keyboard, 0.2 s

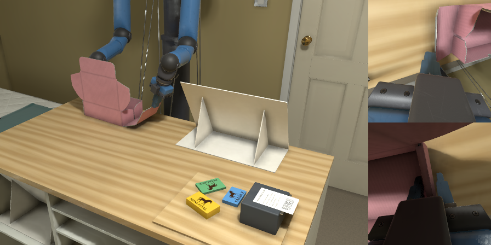R -446 700 1645, -14 97 -22, -85 0 53, 28. L -124 621 1460, -31 92 23, -66 -38 64, 0. Base. Camera 737, 0 44 90, 100 0 0

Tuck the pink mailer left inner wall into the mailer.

R> x28 L> d8 f11 s6 i3 q9 j1
